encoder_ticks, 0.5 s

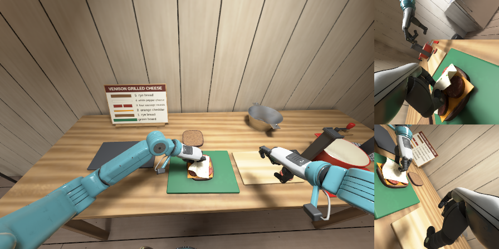R joints 32 79 -44 143 30 -49 43, 413 -241 152, 32 0 -95, 82 50 28, 34, tips 15 13 110, 15 81 111, 6 44 74. L joints 38 26 -47 105 57 -58 -39, 459 16 56, 30 -17 -94, -10 97 -20, 0, tips 18 -39 105, 19 -55 108, 6 -45 63. Torso joints 348. Base. Camera 138 12 553, 75 10 -66, 14 -99 0
2415,2943,1552,3674,2385,1488,2536,34,15,13,110,15,81,111,6,44,74,2477,2344,1515,3248,2694,1389,1609,0,18,-39,105,19,-55,108,6,-45,63,348,0,0,2048

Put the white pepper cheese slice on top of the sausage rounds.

2415,2943,1552,3674,2385,1488,2536,34,15,14,109,15,81,111,6,44,74,2461,2360,1516,3242,2706,1407,1585,13,17,-26,106,17,-67,108,6,-44,74,348,0,0,2048
